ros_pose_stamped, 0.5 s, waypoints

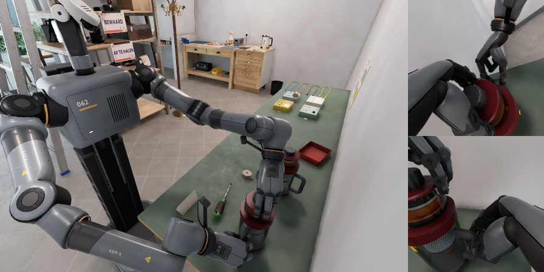R 724 41 108, -2 69 -73, 100 3 0, 9, tips 16 33 123, 25 59 124, 6 60 124, -14 43 56. L 724 131 202, 1 0 -100, -46 89 0, 76, tips 18 -1 124, 28 -94 125, 6 -93 125, -14 -43 56. Camera 822 -255 686, -53 64 -56, 77 64 0
right_pose: {position: {x: 0.7235, y: 0.0413, z: 0.1076}, orientation: {x: -0.647, y: -0.667, z: -0.258, w: 0.265}}
right_gripper: {position: 0.0093}
right_thumb: {thumb_x: 0.0164, thumb_y: 0.0333, thumb_z: 0.1232}
right_index: {index_x: 0.0246, index_y: 0.0586, index_z: 0.1243}
right_middle: {middle_x: 0.0056, middle_y: 0.0596, middle_z: 0.1236}
right_ring: {ring_x: -0.0136, ring_y: 0.0430, ring_z: 0.0561}
left_pose: {position: {x: 0.7237, y: 0.1310, z: 0.2021}, orientation: {x: -0.237, y: 0.971, z: -0.002, w: 0.004}}
left_gripper: {position: 0.0757}
left_thumb: {thumb_x: 0.0177, thumb_y: -0.0012, thumb_z: 0.1239}
left_index: {index_x: 0.0279, index_y: -0.0942, index_z: 0.1248}
left_middle: {middle_x: 0.0056, middle_y: -0.0927, middle_z: 0.1245}
left_ring: {ring_x: -0.0136, ring_y: -0.0427, ring_z: 0.0561}

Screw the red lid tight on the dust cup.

right_pose: {position: {x: 0.7246, y: 0.0418, z: 0.1072}, orientation: {x: -0.648, y: -0.667, z: -0.255, w: 0.265}}
right_gripper: {position: 0.0000}
right_thumb: {thumb_x: 0.0210, thumb_y: 0.0633, thumb_z: 0.1102}
right_index: {index_x: 0.0236, index_y: 0.0432, index_z: 0.1184}
right_middle: {middle_x: 0.0056, middle_y: 0.0485, middle_z: 0.1195}
right_ring: {ring_x: -0.0134, ring_y: 0.0431, ring_z: 0.0561}
left_pose: {position: {x: 0.7231, y: 0.1298, z: 0.1998}, orientation: {x: -0.105, y: 0.994, z: 0.001, w: 0.000}}
left_gripper: {position: 0.0599}
left_thumb: {thumb_x: 0.0178, thumb_y: -0.0280, thumb_z: 0.1231}
left_index: {index_x: 0.0269, index_y: -0.0800, index_z: 0.1259}
left_middle: {middle_x: 0.0056, middle_y: -0.0802, middle_z: 0.1236}
left_ring: {ring_x: -0.0133, ring_y: -0.0420, ring_z: 0.0567}
